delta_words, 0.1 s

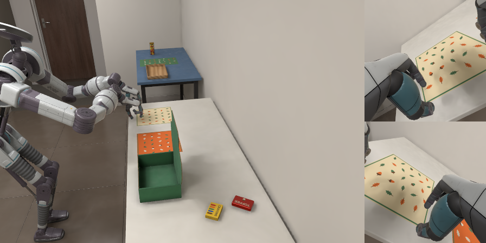R -360 976 1946, 9 100 2, 98 -9 15, 26, tips 22 26 153, 22 90 155, 9 54 93. L -399 982 2154, 8 100 0, -98 8 -15, 26, tips 22 -26 153, 22 -90 155, 8 -54 93. Base. Camera 1041, -1 47 88, 100 3 0

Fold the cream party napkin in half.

R right 6 down 25 away 2 tipnear 1 cw 1 tipleft 11 open 1t500500500i500500500m500500500 L right 10 down 21 away 2 tipnear 2 tipleft 11 close 1t500500500i500500500m500500500 B500500500
